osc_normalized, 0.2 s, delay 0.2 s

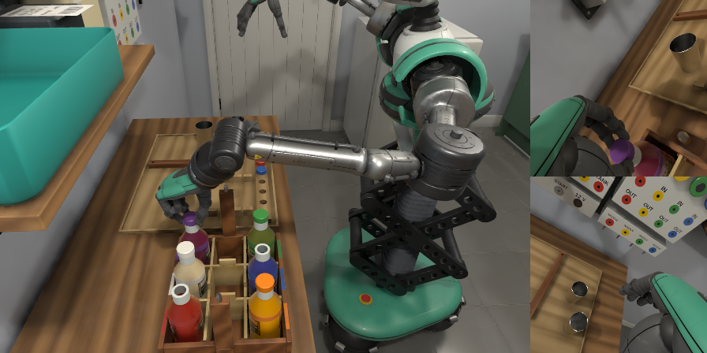R 481 -6 372, 0 0 -100, 100 0 0, 96, tips 15 -12 123, 21 106 124, 4 106 125, -13 107 122, -28 104 102. L 526 533 171, 1 0 -100, -96 29 -1, 19, tips 15 -31 123, 24 -65 125, 3 -64 124, -11 -43 56, -22 -42 51. Base. Camera 299 1026 641, 14 -80 -58, -99 -17 0

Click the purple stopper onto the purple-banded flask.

[0.000, 0.000, 0.000, 0.000, 0.000, 0.000, -1.00, 0.000, 0.000, 0.000, 0.000, 0.000, 0.000, 0.000, 0.000, 0.000, 0.000, 0.000, 0.000, 0.000, 0.000, 0.000, -0.005, 0.000, -0.004, 0.008, -0.002, 0.001, 0.94, 0.000, 0.000, 0.000, 0.000, 0.000, 0.000, 0.000, 0.000, 0.000, 0.000, 0.000, 0.000, 0.000, 0.000, 0.000, 0.000, 0.000, 0.000]
